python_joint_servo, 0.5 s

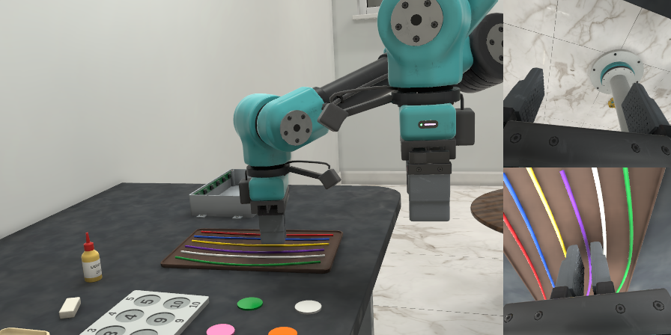R joints -29 89 30 -18 73 -149, 770 167 38, -1 0 -100, -9 100 0, 12. L joints 10 26 114 -31 41 14, 541 409 170, 0 0 -100, 0 -100 0, 94. Camera 573 1047 350, 24 -95 -21, -97 -23 -8
right.servo_j([-0.513, 1.548, 0.516, -0.317, 1.275, -2.598])
right.gripper.move(0.012)
left.servo_j([0.168, 0.450, 1.989, -0.540, 0.716, 0.246])
left.gripper.move(0.094)

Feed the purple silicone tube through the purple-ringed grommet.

right.servo_j([-0.511, 1.551, 0.541, -0.320, 1.247, -2.591])
